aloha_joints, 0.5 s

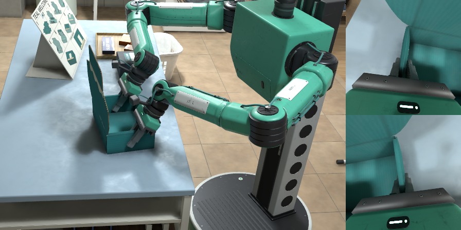R joints 83 38 -93 111 -130 82 -93, 624 -146 25, 53 -8 -85, -15 -99 0, 9. L joints 89 32 -98 103 55 -68 71, 663 86 36, 53 -9 -84, -15 -99 0, 20. Torso joints 579. Camera 1210 1300 993, -42 -73 -54, -89 45 8
[1.545, 0.559, -1.715, 1.806, 0.969, -1.190, 1.247, 0.18, 1.447, 0.657, -1.630, 1.945, -2.275, 1.427, -1.626, 0.09, 0.579]

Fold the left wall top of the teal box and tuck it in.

[1.531, 0.573, -1.722, 1.812, 0.926, -1.177, 1.261, 0.05, 1.426, 0.656, -1.648, 1.931, -2.322, 1.398, -1.618, 0.07, 0.577]
